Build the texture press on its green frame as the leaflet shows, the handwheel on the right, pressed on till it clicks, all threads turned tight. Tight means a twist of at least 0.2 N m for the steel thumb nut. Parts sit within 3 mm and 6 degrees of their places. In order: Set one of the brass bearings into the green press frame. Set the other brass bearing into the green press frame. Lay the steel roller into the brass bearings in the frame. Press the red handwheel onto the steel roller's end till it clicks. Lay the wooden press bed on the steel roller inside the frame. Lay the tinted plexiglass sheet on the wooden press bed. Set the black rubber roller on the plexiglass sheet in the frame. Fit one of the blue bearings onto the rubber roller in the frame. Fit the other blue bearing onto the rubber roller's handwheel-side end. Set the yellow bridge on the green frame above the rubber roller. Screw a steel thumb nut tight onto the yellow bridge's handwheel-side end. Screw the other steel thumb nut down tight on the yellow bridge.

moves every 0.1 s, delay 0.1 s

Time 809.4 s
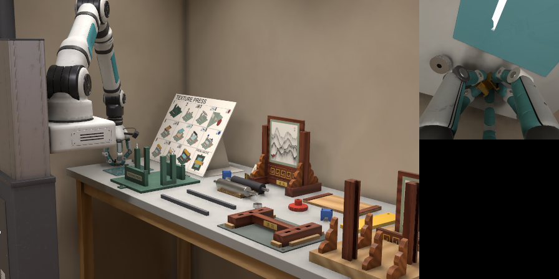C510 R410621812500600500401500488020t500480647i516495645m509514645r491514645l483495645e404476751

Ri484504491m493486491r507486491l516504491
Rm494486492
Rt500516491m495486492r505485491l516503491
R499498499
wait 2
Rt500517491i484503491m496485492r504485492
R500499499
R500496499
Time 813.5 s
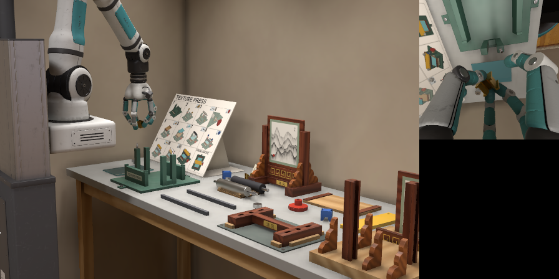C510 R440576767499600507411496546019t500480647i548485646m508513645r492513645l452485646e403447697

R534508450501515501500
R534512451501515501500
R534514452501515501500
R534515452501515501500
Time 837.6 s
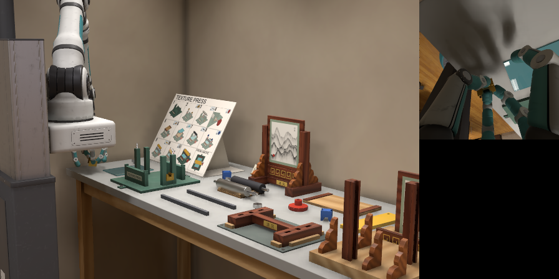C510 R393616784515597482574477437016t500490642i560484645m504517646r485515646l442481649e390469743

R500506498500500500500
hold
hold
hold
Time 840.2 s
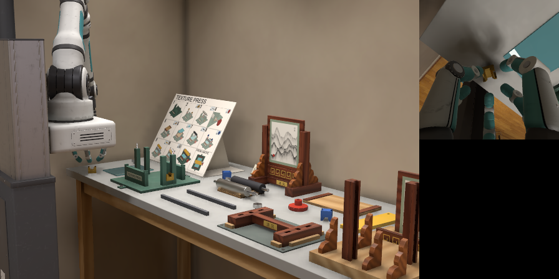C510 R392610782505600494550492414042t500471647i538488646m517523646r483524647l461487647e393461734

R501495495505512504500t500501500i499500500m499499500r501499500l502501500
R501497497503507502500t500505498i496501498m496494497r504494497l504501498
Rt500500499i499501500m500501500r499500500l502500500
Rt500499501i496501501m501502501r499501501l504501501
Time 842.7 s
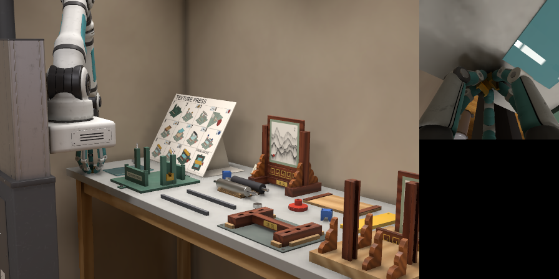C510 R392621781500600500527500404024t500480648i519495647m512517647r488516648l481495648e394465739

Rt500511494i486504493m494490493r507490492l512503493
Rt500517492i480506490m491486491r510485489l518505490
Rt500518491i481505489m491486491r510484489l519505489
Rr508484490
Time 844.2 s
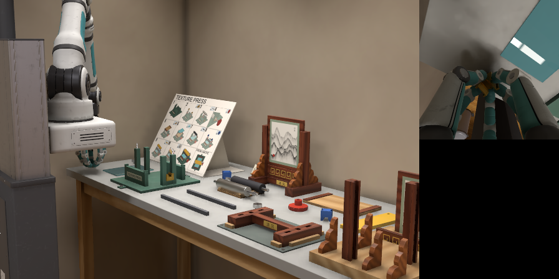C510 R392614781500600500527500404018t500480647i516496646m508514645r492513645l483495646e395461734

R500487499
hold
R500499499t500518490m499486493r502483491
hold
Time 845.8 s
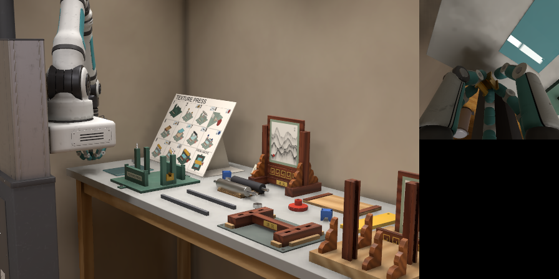C510 R392608781500600500528500404018t500479647i526493645m508513644r492513645l472491646e395458729

R526461490498492500500i510496501l490497501
R532455488497490500500i511496501l489497500
R538453486497489501500i511497501l489497500
R542458483496489501500i511497500l489496500
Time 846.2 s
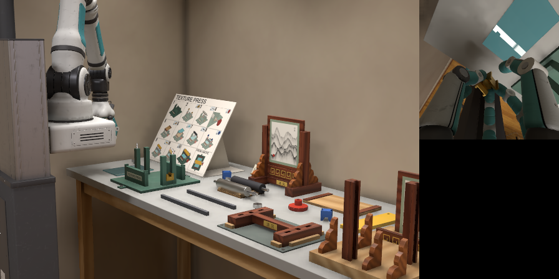C510 R404592776499600497540498408018t500479647i539488647m508513644r492513645l459487647e399452715

R549474481496489500500
R554490480496489500500
R556503479496489500500
R554510480497489500500
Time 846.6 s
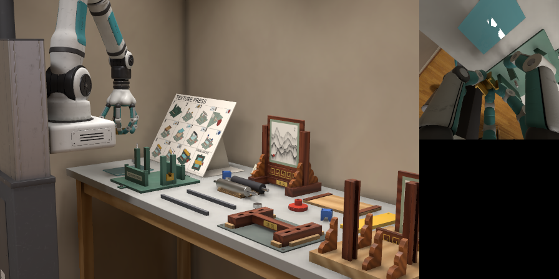C510 R428583767499600491556493417018t500479647i547485647m508513644r492513645l450484647e404449705

R543511483498492500500
R530508488498495500500
R516504493499497500500
hold
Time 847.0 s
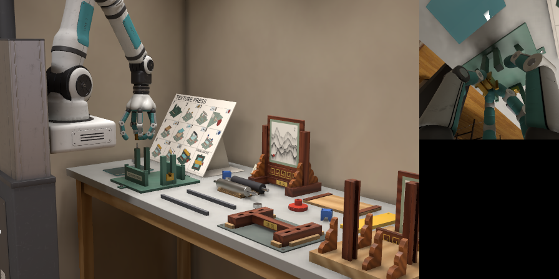C510 R442587762498599488563492422018t500479647i548485647m508513644r492513645l450484647e409450707

hold
R499499499500500499500
hold
hold
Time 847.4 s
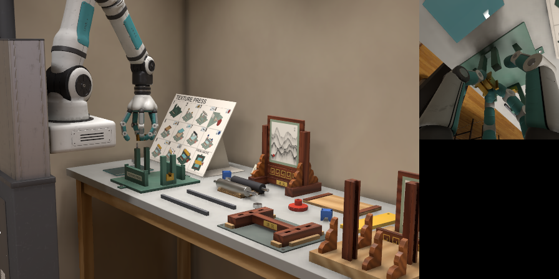C510 R442587762499599489563492423018t500479647i548485647m508513644r492513645l450484647e409450708

R500505499
R500510498500501501500
R500511498
R500508499
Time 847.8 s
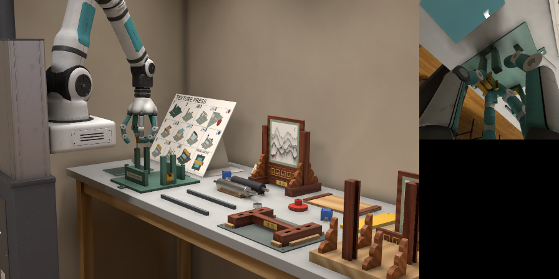C510 R442590761498599488562492422018t500479647i548485647m508513644r492513645l450484647e410451709

R500506499
R500504499
R500503499
R500502499
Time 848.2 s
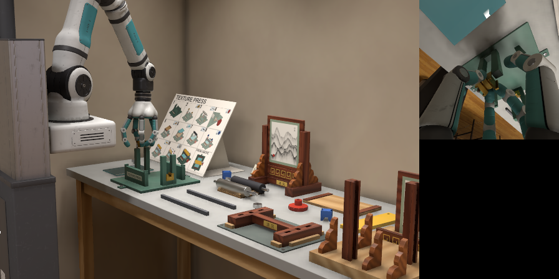C510 R442593762498599488562492422018t500479647i548485647m508513644r492513645l450484647e412452712

R501500498
R502499498501500501500
R502499497505500501500
R501500497509499501500
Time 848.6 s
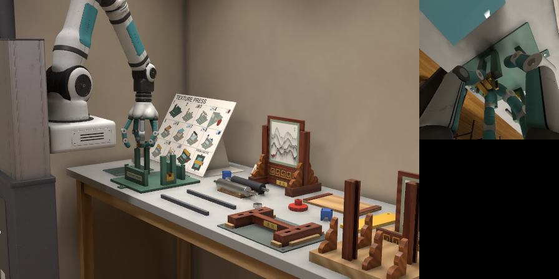C510 R443594761497599490562494422018t500479647i548485647m508513644r492513645l450484647e412452712

R501501496511499501500
R501502496511500501500
R500503498
R499503499502500500500
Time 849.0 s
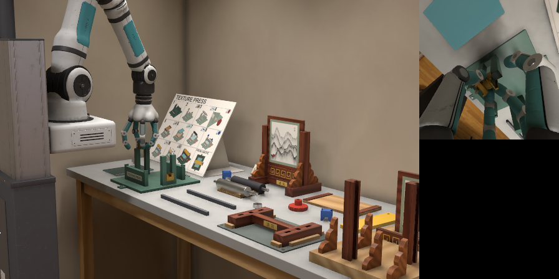C510 R443594761496600504563506422018t500479647i548485647m508513644r492513645l450484647e412451707

R500502499
hold
R500499499
hold
R500502499
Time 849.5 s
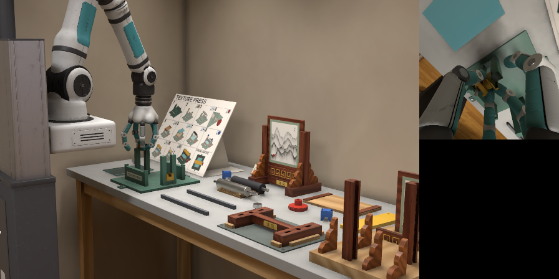C510 R443595761496600505563506423018t500479647i548485647m508513644r492513645l450484647e412451708

R500514499
R500527499
R500535499
R500537499
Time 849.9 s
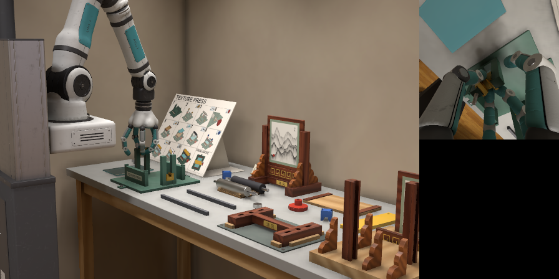C510 R442602761496600505563506423018t500479647i548485647m508513644r492513645l450484647e415453713

R500529499
R500518498
R500507498
hold
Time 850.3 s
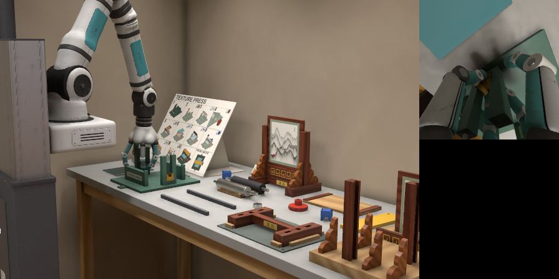C510 R443614761496600504563506423018t500479647i548485647m508513644r492513645l450484647e422459723

hold
R500500499t500499498i511496499m504506500r496506500l490497499
Rt500490498
Rt500491497i510497499m504505500r495505500
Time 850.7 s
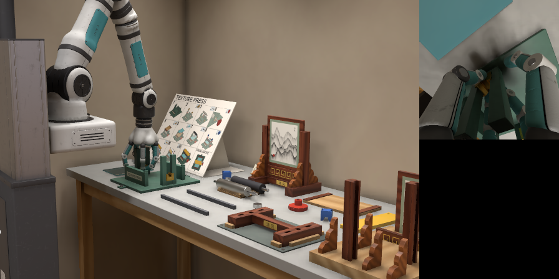C510 R443615761496600505563506423020t500479647i550485647m508514644r491514645l448483647e422459723

Rt500489498m505505499r495505499
Rt500497501i503499500m506507501r494507500
Rt500501502m505505502r496505501
Rt500504502i501499501m503502503r498503502
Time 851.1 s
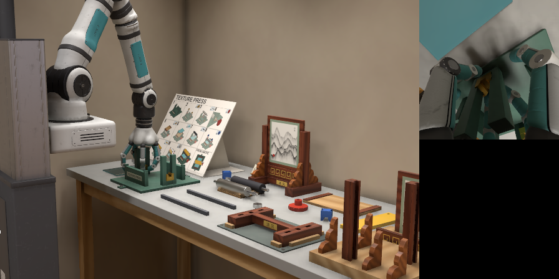C510 R443615761496600505563506423040t500468644i559482646m514521644r485520644l441481646e422459723

Rm501500502
hold
hold
hold
R500487499
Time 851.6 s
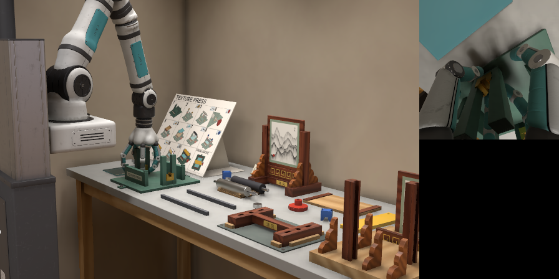C510 R443615761496600505563506423042t500472646i560481647m517523647r483524646l441481646e422459723

R500473499
R499463499
R499460498
R500458498500499500500
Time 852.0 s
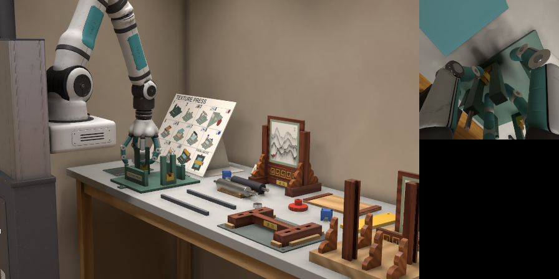C510 R443605761496600505563506423042t500472646i560481647m517523647r483524646l441481646e417454715

R503459497500497500500
R515461489500488499500
R529464479500478499500
R539471471500475499500
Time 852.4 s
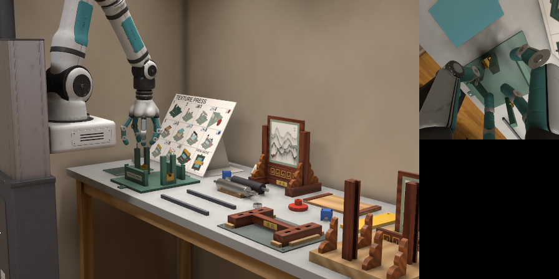C510 R447586758497600505572506431042t500472646i560481647m517523647r483523646l441481646e407448698

R544479468500475498500
R546484467499476498500
R547487466499476498500
R548491465499476498500
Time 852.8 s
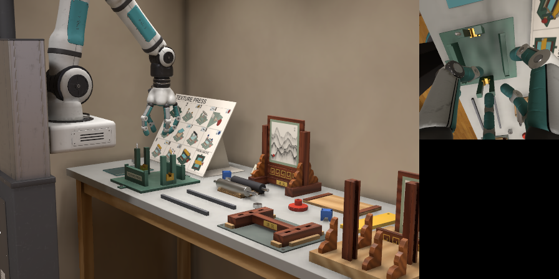C510 R463578746497600504590504458042t500472646i560481647m517523647r483523646l441481646e407447694

R548495464499476498500
R548502465499476499500
R547509465499475499500
R546517466499475498500
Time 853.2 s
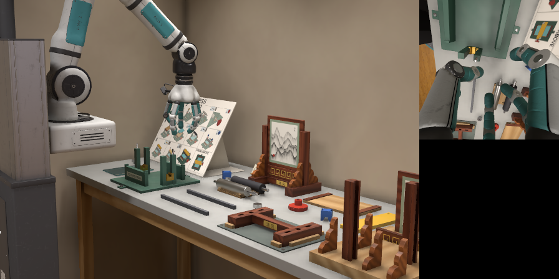C510 R483575731497600503600503492042t500472646i560481647m517523647r483524646l441481646e414448693

R545523467499475498500
R543528469499475498500
R541532470500476498500
R539534471500477498500
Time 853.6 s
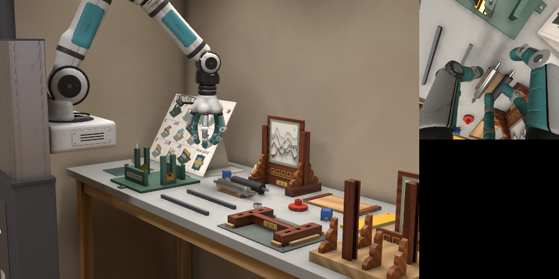C510 R502584717498600501596501529042t500472646i560481647m517523647r483524646l441481646e430454694

R536533473499478499500
R527527479499482499500
R519519486499488498500
R509510493499494498500
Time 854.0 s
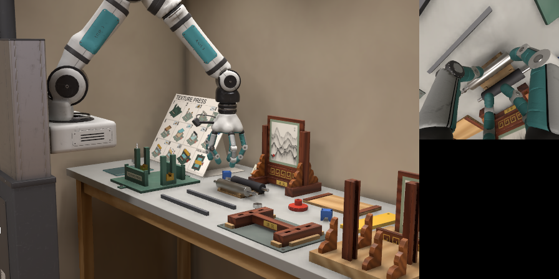C510 R517597706498600501582501557042t500472646i560481647m517523647r483524646l441481646e447462693

R502503497500498499500
hold
R499499500500500500500
hold
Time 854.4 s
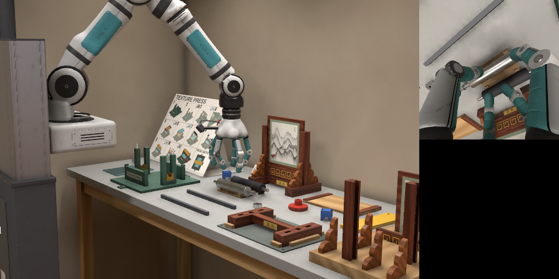C510 R519600704500600500579500561042t500472646i560481647m517523647r483524646l441481646e449464693

hold
hold
hold
Rt500510500i505498501m506508500r494508501l493498501
Ri516495498l484495498
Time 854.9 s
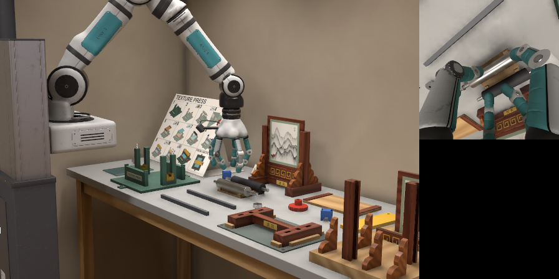C510 R519600704500600500579500561042t500472646i561481647m517524647r483524646l440481646e449464693

Rt500508500i516495497m506508500r494508500l484495497
Ri516495496m507509500r494508500l484495496
Ri516495495m507509500r494509500l484495495
Ri515495494m507510500r493509500l485495494
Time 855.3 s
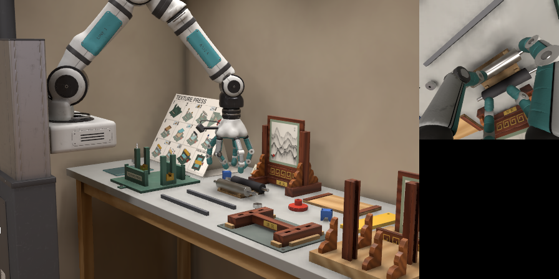C510 R519600704500600500579500561053t500482646i579475644m525534647r475534647l422475644e449464693

Ri515495494m506509500r493509500l486495494
Ri511496495m504506500l489496496
Ri508497496l493497497
Ri507498497l494498498
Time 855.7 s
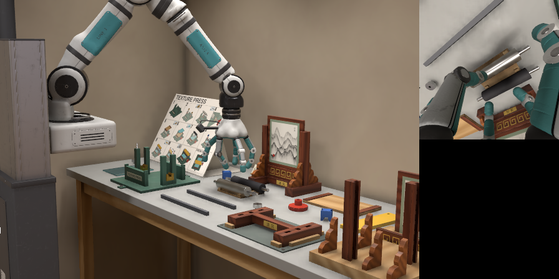C510 R519600704500600500579500561068t500482646i595469638m532544647r468544647l405469638e449464693

Ri505498498l494498498
Ri505498498l495498498
R499501500i505498498l495498497
R499509500i505499498l495498497
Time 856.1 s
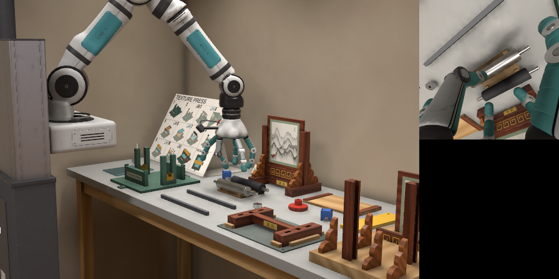C510 R519600704500600500579500561070t500482646i602467635m532544647r468544647l399467635e449464693

R499517500i505499497l495499497
R499522499500501500500i505498497l495499498
R498523499i505498497l495499497
R498524499i504499497l495498497
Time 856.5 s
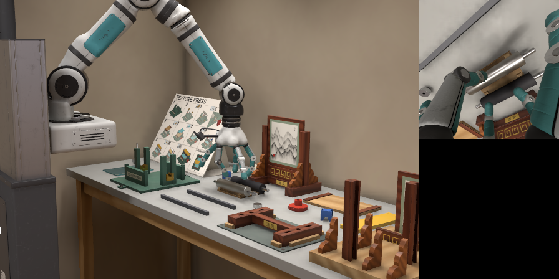C510 R519608704500600500579500561070t500482646i609465631m532544647r468544647l393465632e453467693

R498523500
R499518500l498499498
R499512500
R499506499
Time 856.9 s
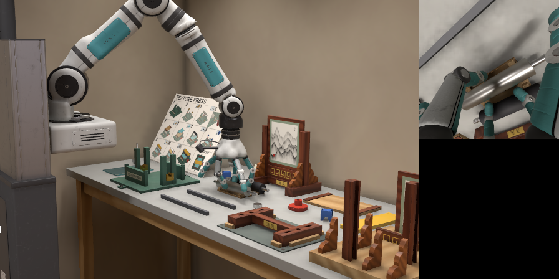C510 R519617704500600500580500561070t500482646i611464630m532544647r468544647l389464630e458472694

hold
hold
hold
Rt500511499m493490500r507490500
hold
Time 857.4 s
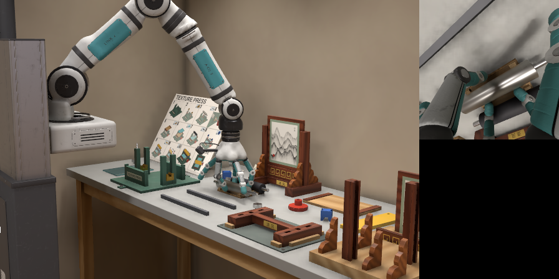C510 R519618704500600500580500561069t500482646i611464630m532544647r468544647l390464630e459473694

Rt500511498m493490500r507490500
Rm495493500r505493500
Rt500508497m494491499r507491499
Rt500512495m493490498r508490498
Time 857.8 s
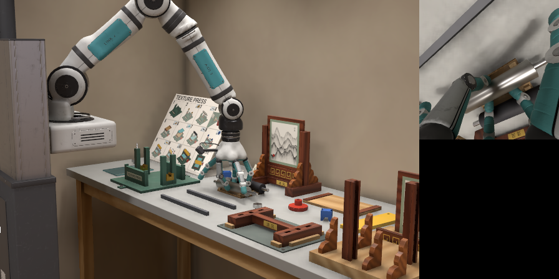C510 R519618704500600500579500561049t500491646i611464630m526536647r474536648l390464630e459473694

Rt500514493m492488497
Rt500516491m492487496
Rt500517489m493486496
Rt500518487m494485496
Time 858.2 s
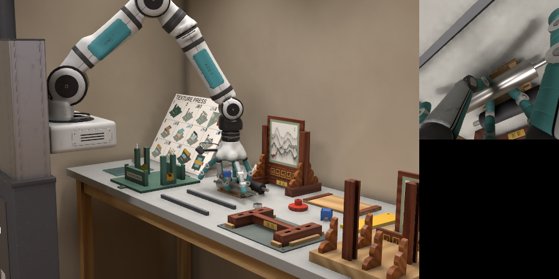C510 R519618704500600500580500561046t500493647i611464630m524535648r477536648l390464630e459473694

hold
hold
R500495500
R500490500
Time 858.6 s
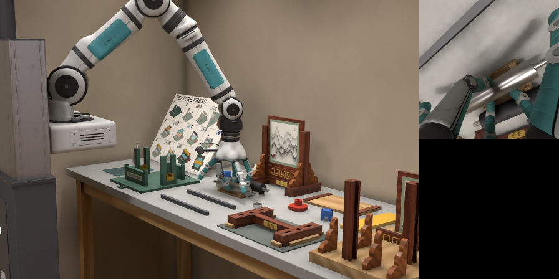C510 R519618704500600500580500561046t500494646i611464630m524536648r477537648l390464630e459473694

R500482500
R499476500
R499470499
R499468499
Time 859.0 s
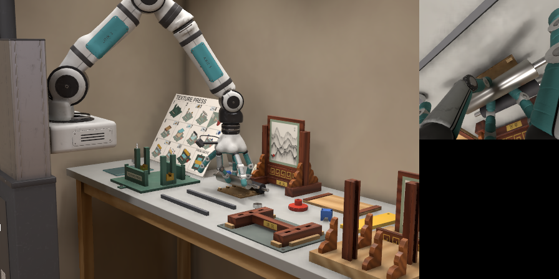C510 R519611704500600500579500561046t500494645i611464630m525536648r477537648l390464630e456470694

R500471500
R500477500
R500486500
hold
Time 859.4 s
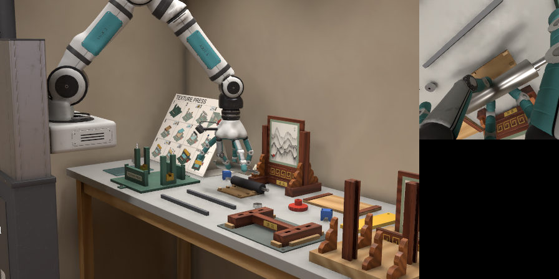C510 R519600704500600500579500561046t500494645i611464630m525536648r477538648l390464630e450464693

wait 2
R499497499
B500498500
B499491500
B497480500
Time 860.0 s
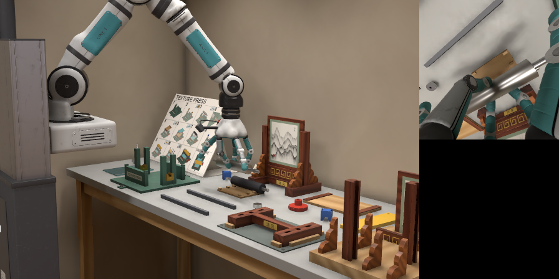C510 R519600704499600500579501561046t500494645i611464630m525536648r477538648l390464630e449464693

B496469500
B495460500
B494452500
B492446499
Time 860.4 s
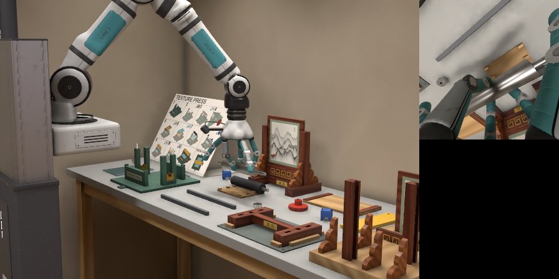C510 R524600693500600500580500561046t500494645i611464630m525536648r477538648l390464630e455464682

B492441499
B491438500
B491436500
B492436500
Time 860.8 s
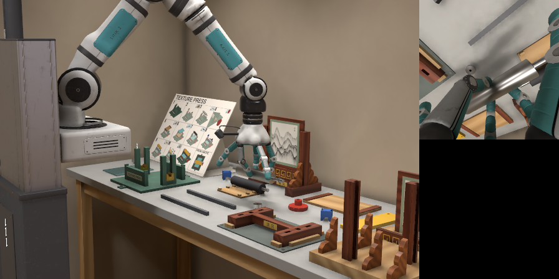C510 R535600671500600500580500561046t500494645i611464630m525536648r477538648l390464630e466464659

B492438499
B492442500
R499498500500500499500 B493447500
B494454500
